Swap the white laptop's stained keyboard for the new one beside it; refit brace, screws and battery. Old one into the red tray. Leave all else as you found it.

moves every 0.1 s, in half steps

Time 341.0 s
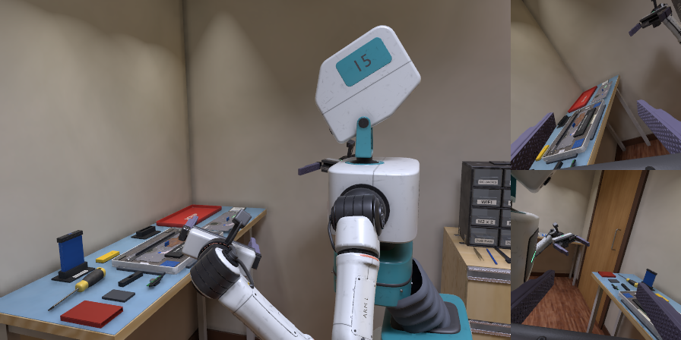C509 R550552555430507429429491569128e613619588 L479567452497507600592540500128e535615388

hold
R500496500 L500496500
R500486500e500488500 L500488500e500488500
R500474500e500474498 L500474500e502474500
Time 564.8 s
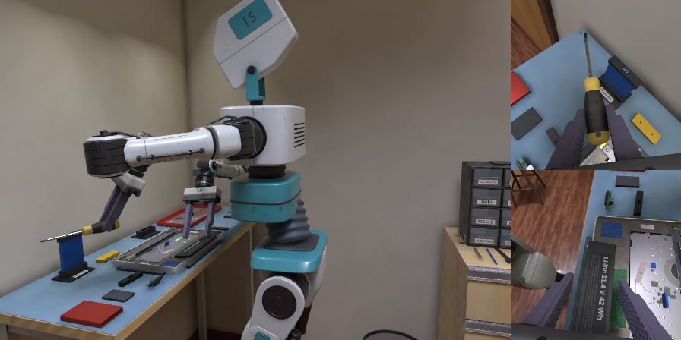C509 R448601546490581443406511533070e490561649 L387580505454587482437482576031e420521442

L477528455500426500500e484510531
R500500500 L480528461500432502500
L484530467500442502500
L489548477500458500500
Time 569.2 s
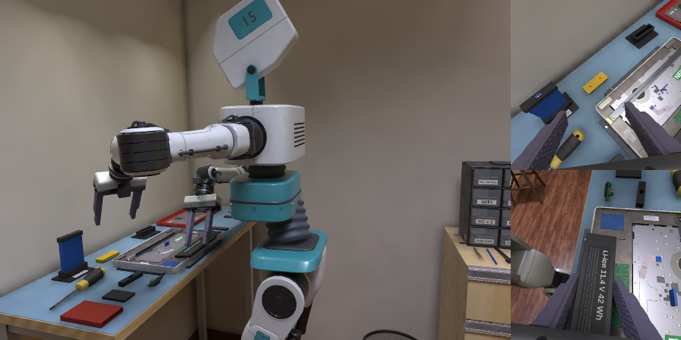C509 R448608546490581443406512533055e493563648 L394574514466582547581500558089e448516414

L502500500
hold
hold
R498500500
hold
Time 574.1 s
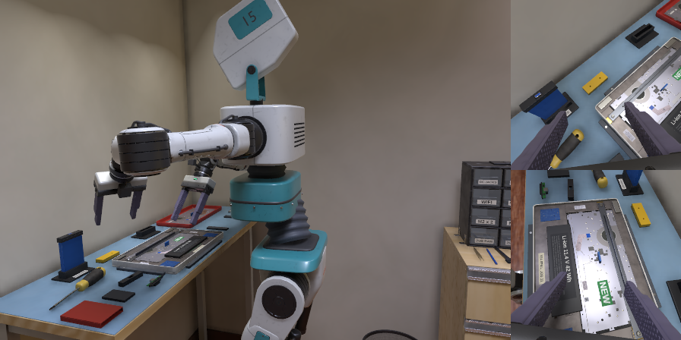C509 R431594574464582456423501564090e503551661 L394574514466582547581500559089e448516414

R470470602500544500500
R472472598500542500500
R476474592502538500500
R481478575502530500500
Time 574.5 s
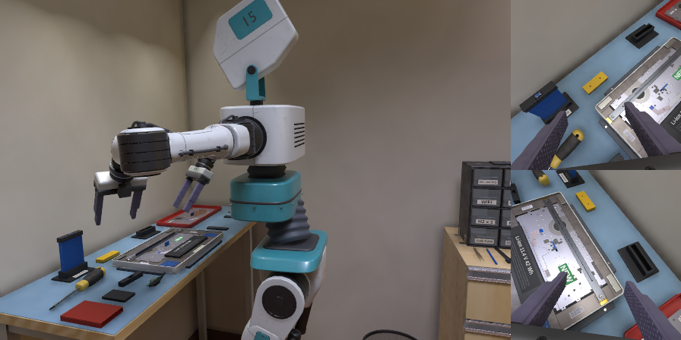C509 R425587596452582470447500585090e512544667 L394574514466582547581500559089e448516414

R485486551500520500500
R492492529500512500500
hold
hold
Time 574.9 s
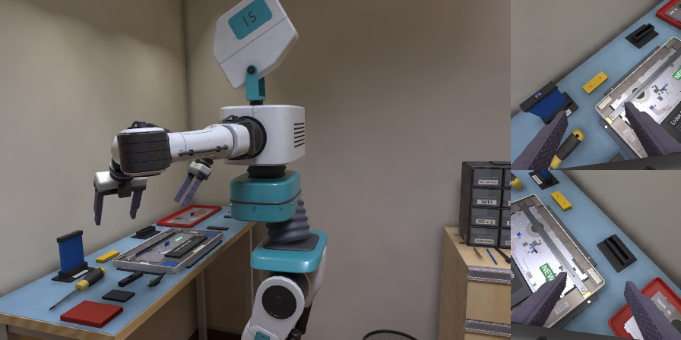C509 R423585604449582475456500590090e514542668 L394574514466582547581500559089e448516414

hold
hold
hold
hold
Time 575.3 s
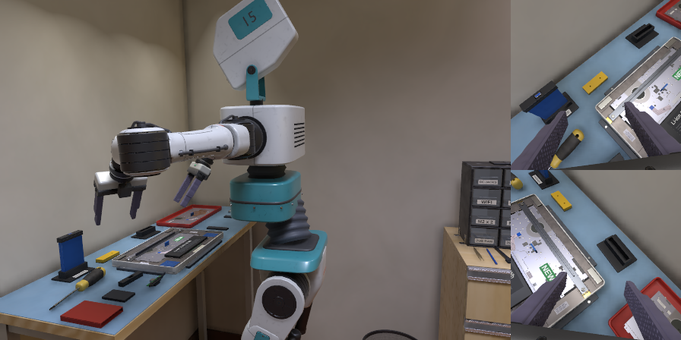C509 R423585603449582475456500590090e514542668 L394574514466582547581500559089e448516414

hold
hold
hold
hold
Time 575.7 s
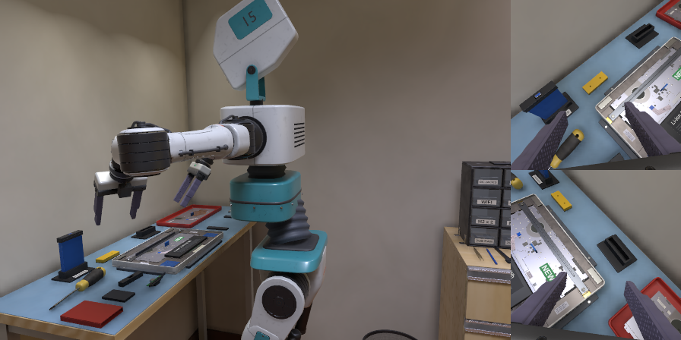C509 R423585603449582475456500590090e514542668 L394574514466582547581500559089e448516414

done
